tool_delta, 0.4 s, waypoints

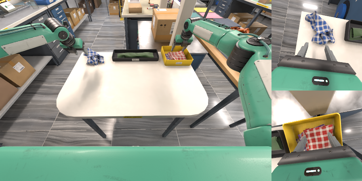R 334 429 742, -2 95 31, 100 2 1, 77. L -358 369 599, -1 86 50, 100 1 0, 60. Base. Head 0 52. Camera 489, 0 79 61, 100 0 0

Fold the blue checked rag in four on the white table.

R483492427507488487497 L500500500 B500500500
